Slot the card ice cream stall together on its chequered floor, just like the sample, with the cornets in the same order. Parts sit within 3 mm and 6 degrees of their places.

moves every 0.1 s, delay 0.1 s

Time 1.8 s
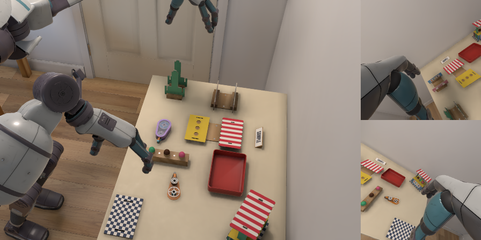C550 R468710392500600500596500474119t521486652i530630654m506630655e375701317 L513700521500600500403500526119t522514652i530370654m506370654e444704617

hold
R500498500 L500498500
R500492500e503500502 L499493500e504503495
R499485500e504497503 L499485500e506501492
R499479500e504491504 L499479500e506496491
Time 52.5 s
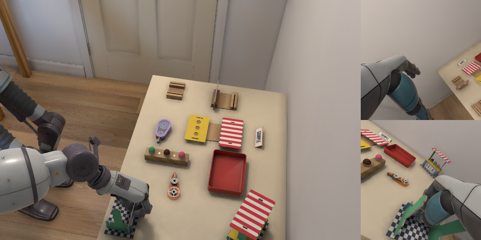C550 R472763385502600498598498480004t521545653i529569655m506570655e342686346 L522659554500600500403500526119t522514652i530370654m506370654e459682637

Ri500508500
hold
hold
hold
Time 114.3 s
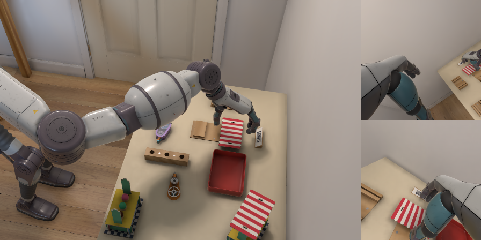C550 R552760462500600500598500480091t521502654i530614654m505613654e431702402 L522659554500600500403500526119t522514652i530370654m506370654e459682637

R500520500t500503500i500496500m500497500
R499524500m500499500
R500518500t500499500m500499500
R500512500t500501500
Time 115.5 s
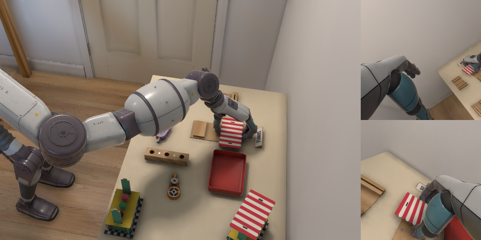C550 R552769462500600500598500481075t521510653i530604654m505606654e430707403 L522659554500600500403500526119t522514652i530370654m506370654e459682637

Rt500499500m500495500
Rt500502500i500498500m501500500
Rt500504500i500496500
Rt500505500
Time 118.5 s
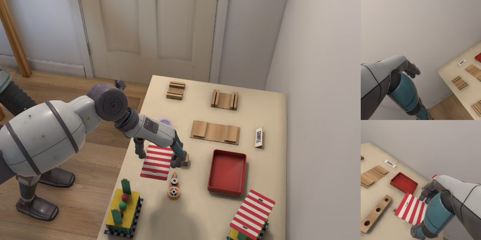C550 R488731405501600499598499481072t521510653i530602654m506603654e364684350 L522659554500600500403500526119t522514652i530370654m506370654e459682637

R457496461
R460502463
R465508468
R478515479
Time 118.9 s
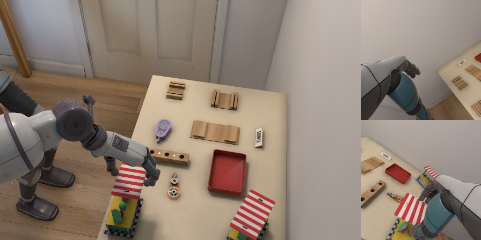C550 R471729389500600499598499481072t522510653i530602654m505603654e341678345 L522659554500600500403500526119t522514652i530370654m506370654e459682637

R490518491
R499513499
R501505500500501501500
hold
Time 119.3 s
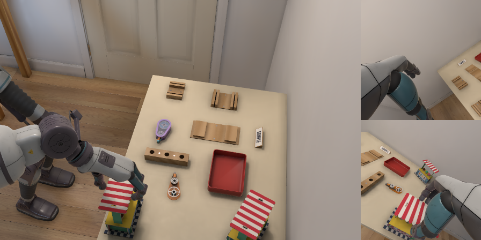C550 R465735384500600499598500481072t522510653i530602654m505603654e332676345 L522659554500600500403500526119t522514652i530370654m506370654e459682637

hold
hold
hold
R501503502496499501500
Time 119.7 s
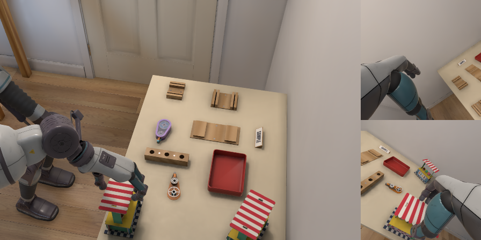C550 R465735384499600500598501481072t522510653i530602654m505603654e333677345 L522659554500600500403500526119t522514652i530370654m506370654e459682637

R501506504493498502500
R501507504
R500505501
R499503498499500500500
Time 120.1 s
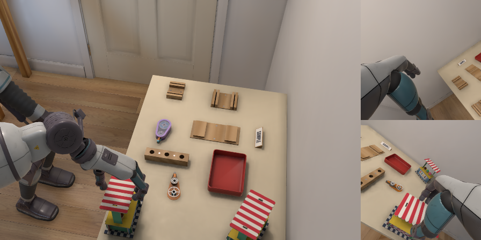C550 R465737385498600494598501482072t522510653i530602654m505603654e335678345 L523659554500600500403500526119t522514652i530370654m506370654e459682637

R499502496
R499501496
R500501496
R500500497
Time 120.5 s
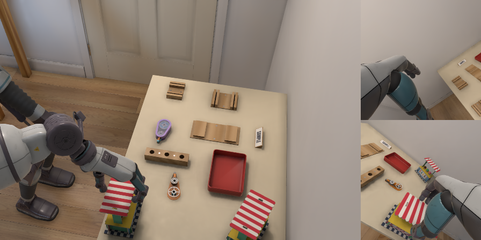C550 R465738384498600493598501482072t522510653i530602654m505603654e335678345 L522659554500600500403500526119t522514652i530370654m506370654e459682637

hold
R499500499
R499500499t499504500m501499501
R500501498
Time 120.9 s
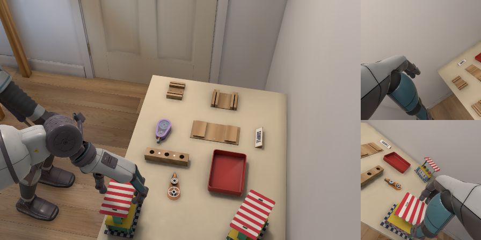C550 R465738383498600493598501482072t522510653i530602654m505603654e335678345 L522659554500600500403500526119t522514652i530370654m506370654e459682637

hold
R500502499502500500500
R499502499503500499500
R499503499504500499500
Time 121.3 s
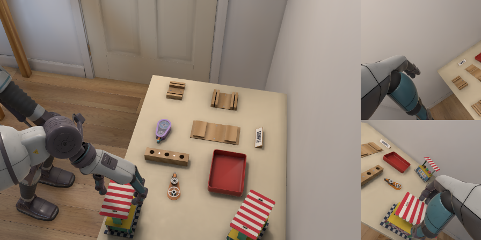C550 R465739382498600494598501482072t521510653i530602654m506603655e334678345 L522659554500600500403500526119t522514652i530370654m506370654e459682637

R500504500505500499500
hold
R500502499
hold
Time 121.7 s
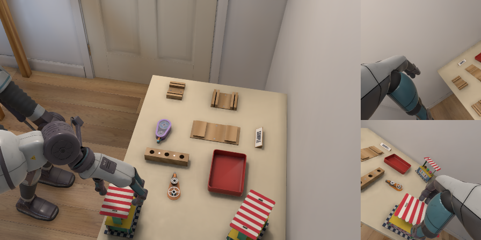C550 R465740382499600499598501482072t521510653i530602654m506603655e332677345 L522659554500600500403500526119t522514652i530370654m506370654e459682637

hold
R500501503502501499500
R501501505504502498500
R501502504
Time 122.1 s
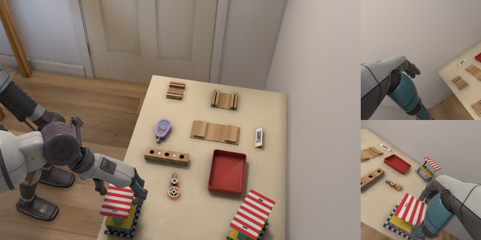C550 R465740383500600501598500481072t521510653i530602654m506603655e332677345 L522659554500600500403500526119t522514652i530370654m506370654e459682637

R500502501501500499500t501503500i500498500
R500502500t500501500i500499500m500499500
Rt500499500i500501500m500501500
hold
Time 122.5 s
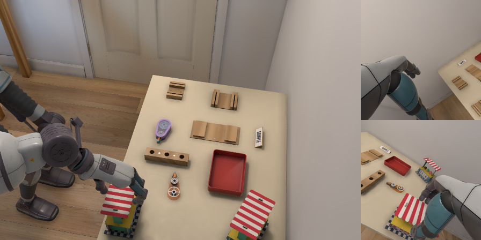C550 R465741384501600503598499481072t521510653i530602654m506603655e331677345 L522659554500600500403500526119t522514652i530370654m506370654e459682637

Rt500499500i500501500m500502500
Rt500499500i500501500
Rt500497500i500503500m500503500
Rt500494500i500508500m500507500
hold
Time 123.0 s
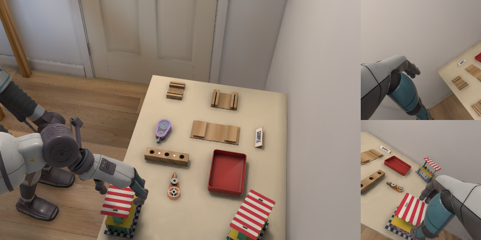C550 R465741384501600503598499481078t521507653i530605654m506606655e331678345 L522659554500600500403500526119t522514652i530370654m506370654e459682637

Rt500498500
hold
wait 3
R500490500
R499479500
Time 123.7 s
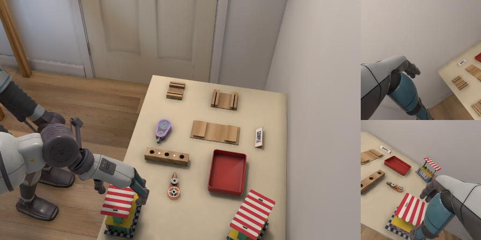C550 R465741384501600503598499481087t521504653i530611654m506611655e331678345 L522659554500600500403500526119t522514652i530370654m506370654e459682637

R498465500
R495456501
R492452501e492486499
R489456501
